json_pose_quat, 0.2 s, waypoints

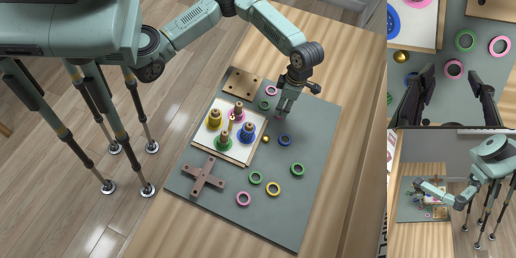R 714 -107 949, -1 -1 -100, 29 96 -1, 58. Base. Camera 419 -686 1819, -2 48 -88, 100 3 0
{"arm": {"position": [0.714, -0.107, 0.949], "rotation": [0.006, -0.147, -0.989, 0.004], "gripper": 0.058}, "base": [0.000, 0.000, 0.000]}

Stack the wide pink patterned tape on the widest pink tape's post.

{"arm": {"position": [0.723, -0.106, 0.926], "rotation": [0.002, -0.132, -0.991, 0.003]}}
